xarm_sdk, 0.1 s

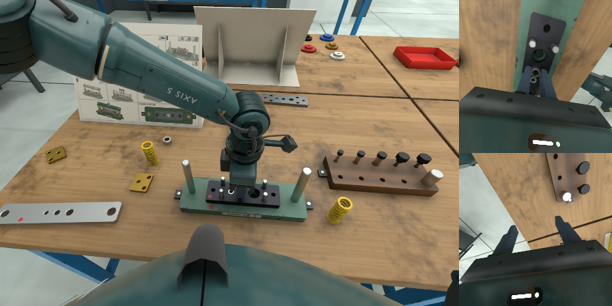R 270 -500 1042, 0 -1 -100, 95 -32 0, 76. L 375 -58 905, 0 0 -100, -98 18 0, 18. Base. Head -5 48. Camera 108 -7 1326, 67 -6 -74, -9 -100 0
right.set_servo_cartesian([269.9, -500.3, 1041.8, -179.9, 0.4, 71.1])
right.set_gripper_position(590)
left.set_servo_cartesian([375.3, -58.4, 905.0, 179.9, 0.1, -100.1])
left.set_gripper_position(142)
base.move(0.0, 0.0, 0.0)
head.move(-5.0, 47.9)

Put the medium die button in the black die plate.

right.set_servo_cartesian([269.9, -500.2, 1041.9, -179.9, 0.4, 71.1])
left.set_servo_cartesian([374.7, -58.4, 901.3, 180.0, 0.1, -100.1])
left.set_gripper_position(0)
base.move(-0.1, 0.2, 0.0)
